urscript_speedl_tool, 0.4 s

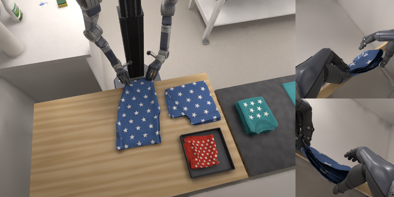R -114 1053 565, 40 28 -87, 12 -96 -25, 92, tips 15 -7 125, 21 100 126, 4 100 126, -13 100 122, -27 99 105. L 12 1046 613, -39 50 -77, 23 87 44, 0, tips 16 -38 125, 21 -50 126, 5 -50 127, -13 -47 122, -28 -49 109. Base. Camera 1852, 1 92 40, 100 -1 0

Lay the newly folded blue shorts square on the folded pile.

speedl(in_tool([0.000, 0.002, 0.005, 0.00, 0.00, 0.00]), a=5) # right
rq_move(30) # right
set_thumb([0.000, 0.010, 0.000]) # right
set_index([0.000, -0.010, 0.000]) # right
set_middle([0.000, -0.008, 0.000]) # right
set_ring([0.000, -0.013, 0.000]) # right
set_little([0.001, -0.014, 0.007]) # right
speedl(in_tool([0.000, 0.000, 0.000, 0.00, 0.00, 0.00]), a=5) # left
rq_move(255) # left
set_thumb([0.000, 0.000, 0.000]) # left
set_index([0.000, 0.000, 0.000]) # left
set_middle([0.000, 0.000, 0.000]) # left
set_ring([0.000, 0.000, 0.000]) # left
set_little([0.000, 0.000, 0.000]) # left
set_base([0.000, 0.000, 0.000])
